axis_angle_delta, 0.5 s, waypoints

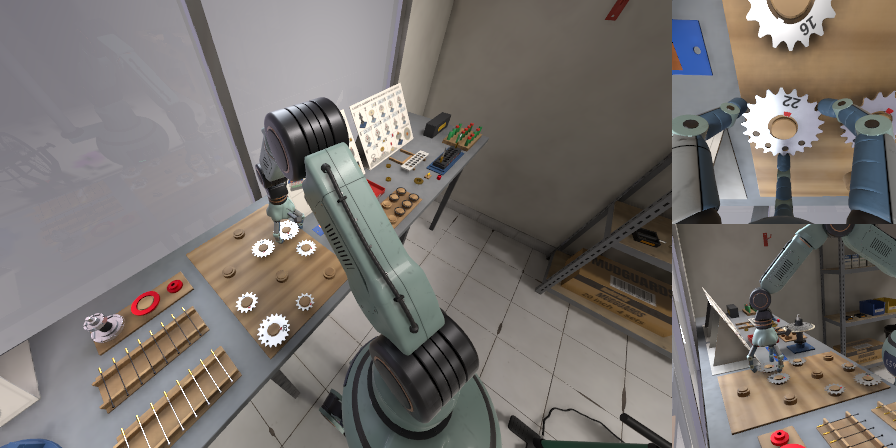R 520 -165 20, 0 0 -100, 54 84 0, 89, tips 0 -54 147, 45 25 147, -45 26 147. Base. Camera 22 149 673, 42 -52 -74, -77 -63 0

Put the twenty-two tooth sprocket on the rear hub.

position: 0.1 0.1 0.6; gripper: 7.4; thumb: 0.0 0.1 0.0; index: -0.5 -0.3 0.0; middle: 0.5 -0.3 0.0
base: 0.0 0.0 0.0
